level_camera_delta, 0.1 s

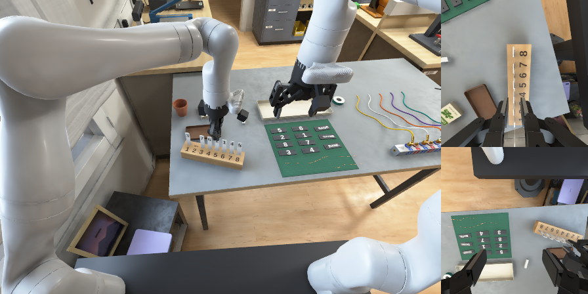R 196 365 396, 0 100 0, -100 0 -6, 85. L -12 515 460, 0 100 0, -25 0 -97, 20. Camera 659, 0 79 61, 100 0 0

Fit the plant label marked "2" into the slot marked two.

R500500500 L499505500500500500500
